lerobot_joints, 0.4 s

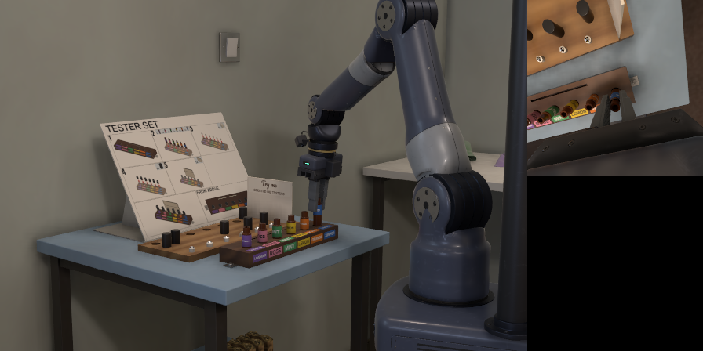R joints 41 28 93 3 54 -23, 396 -283 880, 10 -3 -99, -34 -94 0, 19. Torso joints 410. Base. Camera -87 1387 1240, 34 -93 -16, -94 -35 0
{"j1.pos": 41.3, "j2.pos": 28.0, "j3.pos": 92.8, "j4.pos": 2.9, "j5.pos": 53.9, "j6.pos": -23.1, "grip.pos": 17, "t1.pos": 409.5, "forward.pos": 0.0, "left.pos": 0.0, "turn_left.pos": 0.0}

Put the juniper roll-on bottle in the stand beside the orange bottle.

{"j1.pos": 41.4, "j2.pos": 29.0, "j3.pos": 93.5, "j4.pos": 3.0, "j5.pos": 52.2, "j6.pos": -23.4, "grip.pos": 0, "t1.pos": 409.5, "forward.pos": -0.1, "left.pos": -0.2, "turn_left.pos": 0.0}
